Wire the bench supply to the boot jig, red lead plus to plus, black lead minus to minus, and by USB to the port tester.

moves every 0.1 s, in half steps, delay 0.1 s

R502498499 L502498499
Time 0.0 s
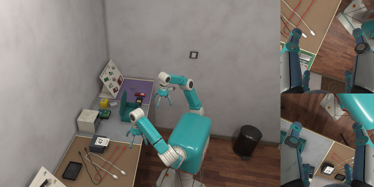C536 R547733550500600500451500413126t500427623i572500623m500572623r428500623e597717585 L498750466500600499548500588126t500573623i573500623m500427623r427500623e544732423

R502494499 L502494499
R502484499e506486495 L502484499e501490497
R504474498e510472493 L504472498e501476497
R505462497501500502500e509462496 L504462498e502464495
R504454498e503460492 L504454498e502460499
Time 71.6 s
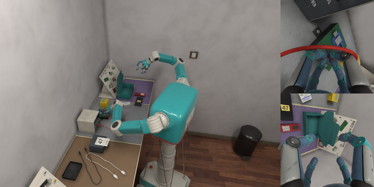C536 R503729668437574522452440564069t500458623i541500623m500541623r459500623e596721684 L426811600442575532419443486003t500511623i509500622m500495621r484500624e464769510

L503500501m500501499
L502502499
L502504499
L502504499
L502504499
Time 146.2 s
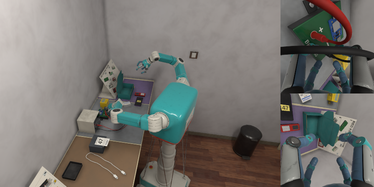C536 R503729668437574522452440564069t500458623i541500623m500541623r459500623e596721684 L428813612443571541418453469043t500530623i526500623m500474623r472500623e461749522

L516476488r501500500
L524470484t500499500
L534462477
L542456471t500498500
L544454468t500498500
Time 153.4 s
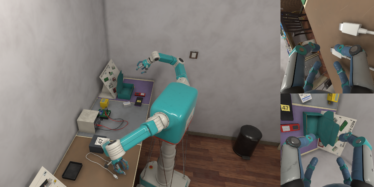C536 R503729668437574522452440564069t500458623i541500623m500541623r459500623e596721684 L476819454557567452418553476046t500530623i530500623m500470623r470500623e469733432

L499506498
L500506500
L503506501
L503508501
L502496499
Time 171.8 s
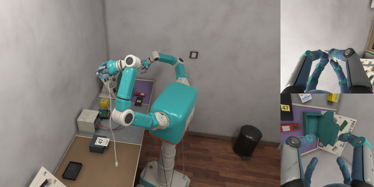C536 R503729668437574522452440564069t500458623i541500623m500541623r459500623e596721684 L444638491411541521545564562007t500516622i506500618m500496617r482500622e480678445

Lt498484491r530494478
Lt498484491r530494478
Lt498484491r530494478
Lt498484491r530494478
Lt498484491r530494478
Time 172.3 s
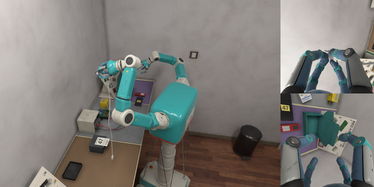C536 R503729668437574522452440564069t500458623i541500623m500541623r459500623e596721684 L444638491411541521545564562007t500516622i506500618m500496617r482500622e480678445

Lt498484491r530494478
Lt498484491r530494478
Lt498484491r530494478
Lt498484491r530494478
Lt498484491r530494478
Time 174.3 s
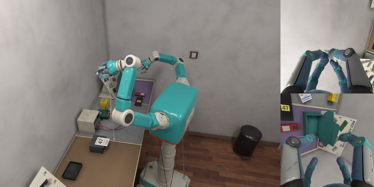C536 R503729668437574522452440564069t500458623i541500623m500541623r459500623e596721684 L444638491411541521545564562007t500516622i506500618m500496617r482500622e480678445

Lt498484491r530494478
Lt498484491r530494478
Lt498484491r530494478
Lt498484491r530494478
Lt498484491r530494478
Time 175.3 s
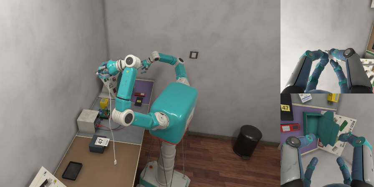C536 R503729668437574522452440564069t500458623i541500623m500541623r459500623e596721684 L444638491411541521545564562007t500516622i506500618m500496617r482500622e480678445

Lt498484491r530494478
Lt498484491r530493478
Lt498484491r530493478
Lt498484491r530493478
Lt498484491r530493478
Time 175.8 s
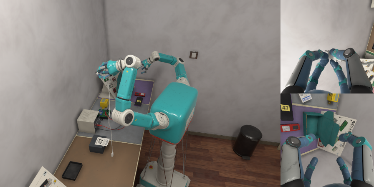C536 R503729668437574522452440564069t500458623i541500623m500541623r459500623e596721684 L444638491411541521545564562007t500516622i506500618m500496617r482500622e480678445

Lt498484491r530493478
Lt498484491r530493478
Lt498484491r530493478
Lt498484491r530493478
Lt498484491r530493478
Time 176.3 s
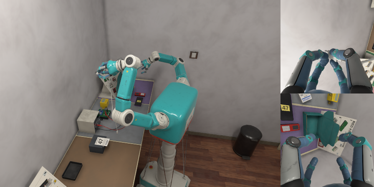C536 R503729668437574522452440564069t500458623i541500623m500541623r459500623e596721684 L444638491411541521545564562007t500516622i506500618m500496617r482500622e480678445

Lt498484491r530493478
Lt498484491r530493478
Lt498484491r530493479
Lt498484491r530493479
Lt498484491r530493479
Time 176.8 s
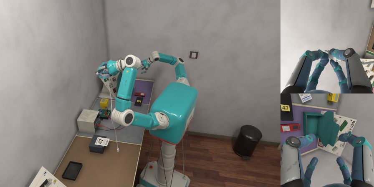C536 R503729668437574522452440564069t500458623i541500623m500541623r459500623e596721684 L444638491411541521545564562007t500516622i506500618m500496617r482500622e480678445

Lt498484491r530493479
Lt498484491r530493479
Lt498484491r530493479
Lt498484491r530493479
Lt498484491r530493479
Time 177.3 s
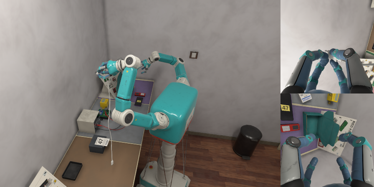C536 R503729668437574522452440564069t500458623i541500623m500541623r459500623e596721684 L444638491411541521545564562007t500516622i506500618m500496617r482500622e480678445

Lt498484491r530493479
Lt498484491r530493479
Lt498484491r530493479
Lt498484491r530493479
Lt498484491r530493479
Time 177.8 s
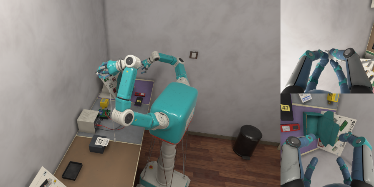C536 R503729668437574522452440564069t500458623i541500623m500541623r459500623e596721684 L444638491411541521545564562007t500516622i506500618m500496617r482500622e480678445

Lt498484491r530493479
Lt498484491r530493479
Lt498484491r530493479
Lt498484491r530493479
Lt498484491r530493479
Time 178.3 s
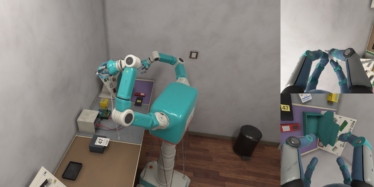C536 R503729668437574522452440564069t500458623i541500623m500541623r459500623e596721684 L444638491411541521545564562007t500516622i506500618m500496617r482500622e480678445

Lt498484491r530493479
Lt498484491r530493479
Lt498484491r530493479
Lt498484491r530493479
Lt498484491r530493479
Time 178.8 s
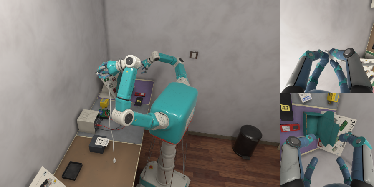C536 R503729668437574522452440564069t500458623i541500623m500541623r459500623e596721684 L444638491411541521545564562007t500516622i506500618m500496617r482500622e480678445

Lt498484491r530493479
Lt498484491r530493479
Lt498484491r530493479
Lt498484491r530493479
Lt498484491r530493479
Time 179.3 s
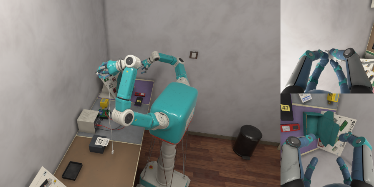C536 R503729668437574522452440564069t500458623i541500623m500541623r459500623e596721684 L444638491411541521545564562007t500516622i506500618m500496617r482500622e480678445

Lt498484491r530493479
Lt498484491r530493479
Lt498484491r530493479
Lt498484491r530493479
Lt498484491r530493479
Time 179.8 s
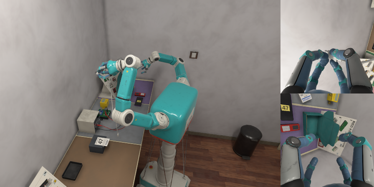C536 R503729668437574522452440564069t500458623i541500623m500541623r459500623e596721684 L444638491411541521545564562007t500516622i506500618m500496617r482500622e480678445

Lt498484491r530493479
Lt498484491r530493479
Lt498484491r530493479
Lt498484491r530493479
Lt498484491r530493479
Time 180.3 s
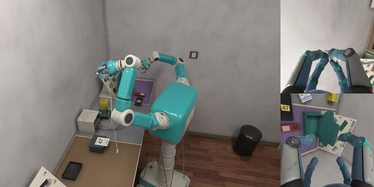C536 R503729668437574522452440564069t500458623i541500623m500541623r459500623e596721684 L444638491411541521545564562007t500516622i506500618m500496617r482500622e480678445

L501502497501500502500t498484491r530493479
L502512499500502504500t498484491r530493479
L502526499501506506500t498484491r530493479e512524461
L501536497503508510500t498484491r530493479e519536447
L503542496503508512500t498484491r530493479e518544445
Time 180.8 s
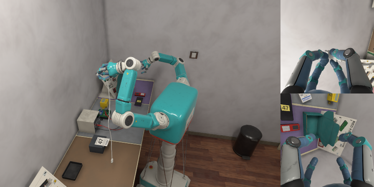C536 R503729668437574522452440564069t500458623i541500623m500541623r459500623e596721684 L444641492411538523544565562007t500516622i506500618m500496617r482500622e481681441

L502544499503510512500t498484491r530493479
L502540499503508510500t498484491r530493479
L502534499503506507500t498484491r530493479
L504526498503506507500t498484491r530493479
L504518498503506505500t498484491r530493479
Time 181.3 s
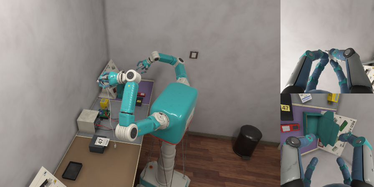C536 R503729667437574522452440564069t500458623i541500623m500541623r459500623e596721684 L444653491409529530542568561007t500516622i506500618m500496617r482500622e487692428

L502514499502504504500t498484491r530493479
L500512500502502504500t498484491r530493479
L500512500500502504500t498484491r530493479
L502510499t498484491r530493479
L502508499501502502500t498484491r530493479
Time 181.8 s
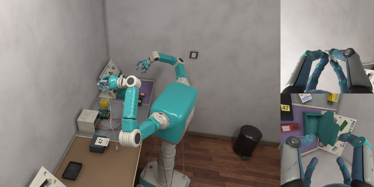C536 R503729668437574522452440564069t500458623i541500623m500541623r459500623e596721684 L444657492409524534540569560007t500516622i506500618m500496617r482500622e491696423

L502506499501502502500t498484491r530493479
L502504499501502502500t498484491r530493479
Lt498484491r530493479
Lt498484491r530493479
Lt498484491r530493479
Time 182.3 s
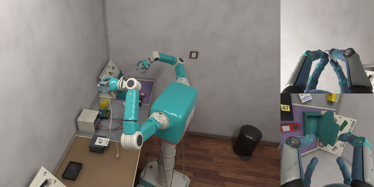C536 R503729667437574522452440564069t500458623i541500623m500541623r459500623e596721684 L444659491409522535540569560007t500516622i506500618m500496617r482500622e493698421

Lt498484491r530493479
Lt498484491r530493479
Lt498484491r530493479
Lt498484491r530493479
Lt498484491r530493479
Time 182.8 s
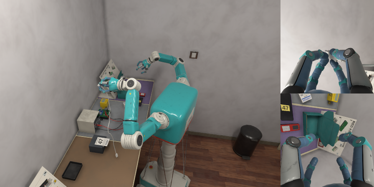C536 R503729667437574522452440564069t500458623i541500623m500541623r459500623e596721684 L444659491409522535540569560007t500516622i506500618m500496617r482500622e493698421

Lt498484491r530493479
Lt498484491r530493479
Lt498484491r530493479
Lt498484491r530493479
Lt498484491r530493479
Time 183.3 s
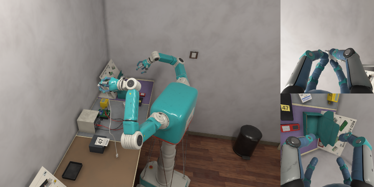C536 R503729668437574522452440564069t500458623i541500623m500541623r459500623e596721684 L444659491409522535540569560007t500516622i506500618m500496617r482500622e493698421

Lt498484491r530493479
Lt498484491r530493479
Lt498484491r530493479
Lt498484491r530493479
Lt498484491r530493479
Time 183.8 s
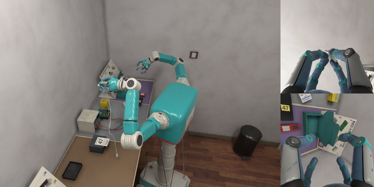C536 R503729668437574522452440564069t500458623i541500623m500541623r459500623e596721684 L444659492409522535540569560007t500516622i506500618m500496617r482500622e493698421

Lt498484491r530493479
Lt498484491r530493479
Lt498484491r530493479
Lt498484491r530493479
L502492499t498484491r530493479
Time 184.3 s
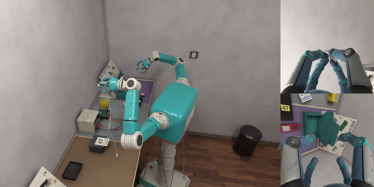C536 R503729668437574522452440564069t500458623i541500623m500541623r459500623e596721684 L444659492409522535540569560007t500516622i506500618m500496617r482500622e493698421

L502482499t498484491r530493479
L501472502t498484491r530493480
L502464508t498484491r530493480
L505458515501502502500t498484491r530493480
L506454522t498484491r530493479
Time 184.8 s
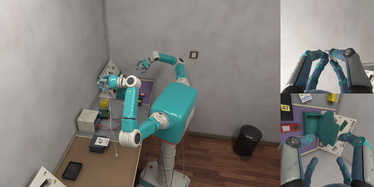C536 R503729667437574522452440564069t500458623i541500623m500541623r459500623e596721684 L444653493409522536540569560007t500516622i506500618m500496617r482500622e488694426

L506454526501502502500t498484491r530493480
L506460535501504502500t498484491r530493480
L507466543502504504500t498484491r530493480
L510474548502504504500t498484491r530493480
L510482553502504504500t498484491r530493480
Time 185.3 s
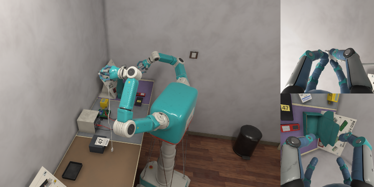C536 R503729668437574522452440564069t500458623i541500623m500541623r459500623e596721684 L446644501410520538541569559007t500516622i506500618m500496617r482500622e482688435

L511490561502506504500t498484491r530493480
L512496567503508505500t498484491r530493480
L514500575503508505500t498484491r530493480
L515500582503508505500t498484491r530493480
L515498588503508505500t498484491r530493480e482476555
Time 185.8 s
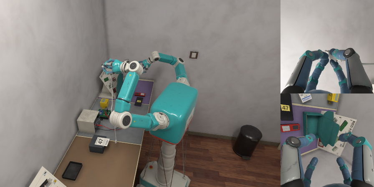C536 R503729667437574522452440564069t500458623i541500623m500541623r459500623e596721684 L449642521412516544542570558007t500516622i506500618m500496617r482500622e475681449

L516498594503508505500t498484491r530493480e485476561
L517496601504510505500t498484491r530493480e484476568
L517496605504510505500t498484491r530493480e484480574
L513498607503510507500t498484491r530493480e488482577
L511498608503510507500t498484491r530493480e488486577
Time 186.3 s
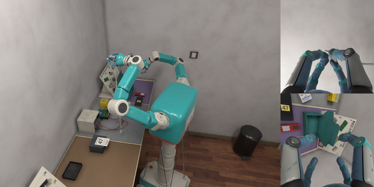C536 R503729667437574522452440564069t500458623i541500623m500541623r459500623e596721684 L453642545415511551543570557007t500516622i506500618m500496617r482500622e472676464

L510498608505510506500t498484491r530493480e491490579
L505498608505512506500t498484491r530493480e493494579
L501498608505512506500t498484491r530493480e498498579
L498498607505510506500t498484491r529493480
L496498608505510506500t498484491r529493480
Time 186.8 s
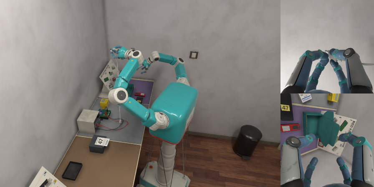C536 R503729668437574522452440564069t500458623i541500623m500541623r459500623e596721684 L454642575420504560545570555007t500516622i506500618m500496617r482500622e470673485

L495496606504510505500t498484491r529493480
L493498601504510505500t498484491r529493480
L491498593505508506500t498484491r529493480e514506566
L490498587505508506500t498484491r529493480
L491496579504508505500t498484491r529493480
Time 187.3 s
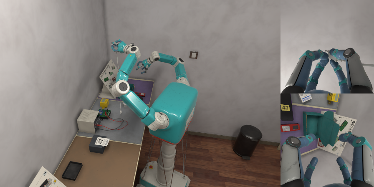C536 R503729668437574522452440564069t500458623i541500623m500541623r459500623e596721684 L452642604425498566546570554007t500516622i506500618m500496617r482500622e473675507

L489498574502508504500t498484491r529493480
L487500566502506504500t498484491r529493480
L486506560504506503500t498484491r529493480
L487510553504506503500t498484491r529493480
L489510547504504503500t498484491r529493480
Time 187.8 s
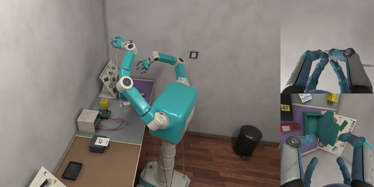C536 R503729668437574522452440564069t500458623i541500623m500541623r459500623e596721684 L449642624430494571547570553007t500516622i506500618m500496617r482500622e478679522

L490510540504504503500t498484491r529493480
L493510532t498484491r529493480
L493510523501502502500t498484491r529493480
L497508517t498484491r529493480
L503514510t498484491r529493480
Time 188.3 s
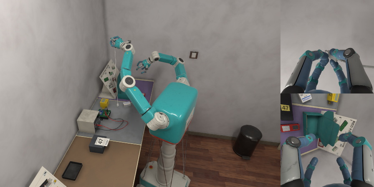C536 R503729668437574522452440564069t500458623i541500623m500541623r459500623e596721684 L446646634432491573547570553007t500516622i506500618m500496617r482500622e481683531

L510522502t498484491r529493480e489504492
L518534496t498484491r529493480
L528544493t498484491r529493480
L539554493496500495500t498484491r529493480
L549554492492498493500t498484491r529493480
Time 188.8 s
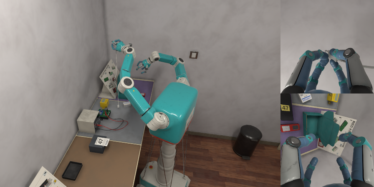C536 R503729667437574522452440564069t500458623i541500623m500541623r459500623e596720684 L450654635432491573547570553007t500516622i506500618m500496617r482500622e478685529

L557550490491498491500t498484491r529493480
L564546490489498490500t498484491r529493480e504494500
L564546490488496488500t498484491r529493480e511490504
L563544488488496488500t498484491r529493480e512494507
L566546489488498488500t498484491r529493480e511498510
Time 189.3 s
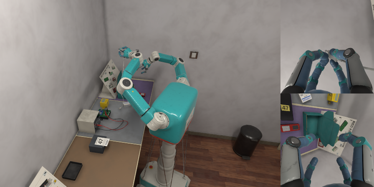C536 R503729668437574522452440564069t500458623i541500623m500541623r459500623e596720684 L464669633430503572552571548007t500516622i506500618m500496617r482500622e477686529

L563546488488498488500t498484491r529493480
L558548488489496490500t498484491r529493480
L558552488489496490500t498484491r529493480
L554552488489498487500t498484491r529493480
L549554487489498487500t498484491r529493480
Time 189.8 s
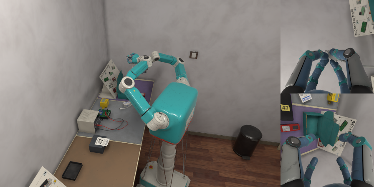C536 R503729668437574522452440564069t500458623i541500623m500541623r459500623e596721684 L480683629430517569558570542007t500516622i506500618m500496617r482500622e480686532

L543550488490496489500t498484491r529493480e511504515
L538542491492496493500t498484491r529493480
L531532492493498495500t498484491r529493480
L522524494496500495500t498484491r529493480
L513514496496500497500t498484491r529493480
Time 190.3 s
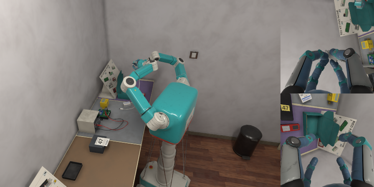C536 R503729668437574522452440564069t500458623i541500623m500541623r459500623e596721684 L491696627430529565563568538007t500516622i506500618m500496617r482500622e482688536

Lt498484491r529493480
Lt498484491r529493480
Lt498484491r529493480
Lt498484491r529493480
Lt498484491r529493480
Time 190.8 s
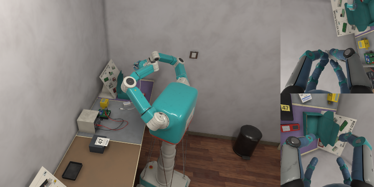C536 R503729668437574522452440564069t500458623i541500623m500541623r459500623e596721684 L493699626430531565564568537007t500516622i506500618m500496617r482500622e483689537

L499504494499498498500t498484491r529493480
L494520483497496495500t498484491r529493480
L487536473495494494500t498484490r529493480
L484552461494494492500t498484490r529493480
L482562453493492490500t498484491r529492480e467524482
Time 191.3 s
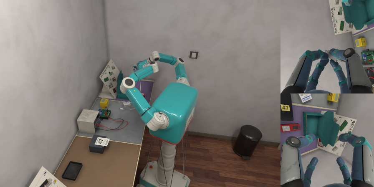C536 R503729668437574522452440564069t500458623i541500623m500541623r459500623e596721684 L491703623430534562565566537007t500516622i506500618m500496617r482500622e480691536

L480568450490490489500t498484491r529492480e466524481
L477570447490490489500t498484491r529492480e465528479
L471570445490490489500t498484491r529492480
L467568445490490489500t498484491r529492480
L462564447492488488500t498484491r529492480
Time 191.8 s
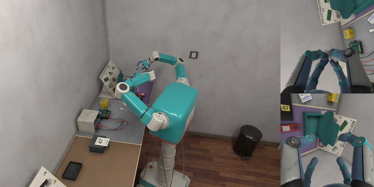C536 R503729668437574522452440564069t500458623i541500623m500541623r459500623e596721684 L484722609429546553568563538007t500516622i506500618m500496617r482500622e470699530

L459562446493488490500t498484491r529492480
L456560446494488492500t498484491r529492480
L453560447495488494500t498484491r529492480e466532456
L451560448497488493500t498484491r529492480e469530453
L452560450497488493500t498484491r529492480
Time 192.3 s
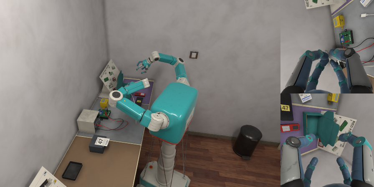C536 R503729668437574522452440564069t500458623i541500623m500541623r459500623e596720684 L471742593428555542569559542007t500516622i506500618m500496617r482500622e458711517

L451560453497486495500t498484491r529492480
L448562456497486495500t498484491r529492480
L447566459497488495500t498484491r529492480
L447566463497488495500t498484491r529492480e485534459
L447568468497488495500t498484491r529492480
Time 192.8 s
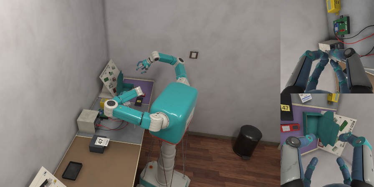C536 R503729668437574522452440564069t500458623i541500623m500541623r459500623e596721684 L458758582427560533568556548007t500516622i506500618m500496617r482500622e453720507

L450570473497488495500t498484491r529492480
L449572476497488495500t498484491r529492480
L448574480497486495500t498484491r529492480e496542478
Re500498500 L451576486499486494500t498485491r529492480e498538487
L454580491499488494500t498485492r529492480e501540493
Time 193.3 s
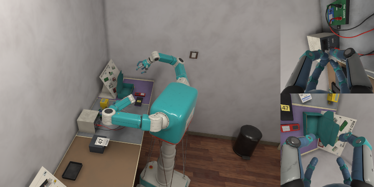C536 R503729668437574522452440564069t500458623i541500623m500541623r459500623e596720684 L444778575427565522564554554007t500516622i506500618m500496617r482500622e451731499

L455582495497488493500t498485492r529492480e503548496
L456576501499490494500t498484491r529492480e505544502
L460580504500492496500t498484491r529492480e507544505
L465574506t498484491r529492480e508540507
L470560503500498500500t498484491r529492480e508534507
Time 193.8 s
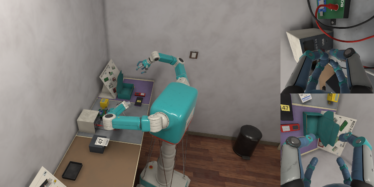C536 R503729668437574522452440564069t500458623i541500623m500541623r459500623e596721684 L431801574429569514562551560007t500516622i506500618m500496617r482500622e452742499

L477546502t498484491r529492480e507526505
L479532503t500480488i482500487m500517488r529500481
L486518502
L496506500
hold
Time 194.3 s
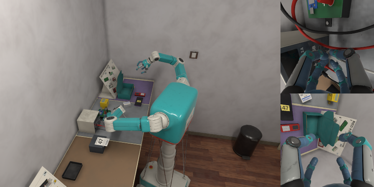C536 R503729668437574522452440564069t500458623i541500623m500541623r459500623e596721684 L425813575429569513561551560006t500515622i506500618m500496617r482500622e453749501

hold
hold
L499496498
L497496499496504502500
L494494501492508502500
L493494503492510502500
